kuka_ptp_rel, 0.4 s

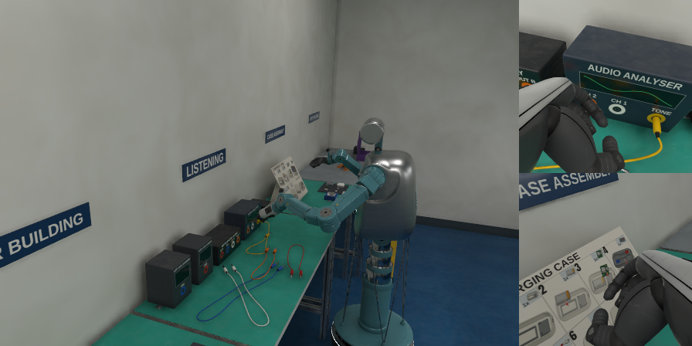R joints 12 48 11 131 26 -75 102, 521 -382 1086, 72 42 -55, 50 -87 0, 7, tips 18 31 106, 18 63 108, 6 44 74. L joints 48 50 -47 98 50 -52 87, 592 235 929, 19 -67 -71, -84 -48 23, 7, tips 17 -31 106, 18 -63 108, 6 -44 74. Torso joints 314. Base. Camera -89 2051 1710, 36 -90 -26, -93 -38 1

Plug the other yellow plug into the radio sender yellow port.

R: GRIP(7.7)
L: PTP_REL {A1 -1.41, A2 -1.69, A3 2.57, A4 -20.21, A5 39.70, A6 7.69, A7 -57.49}
L: GRIP(7.2)
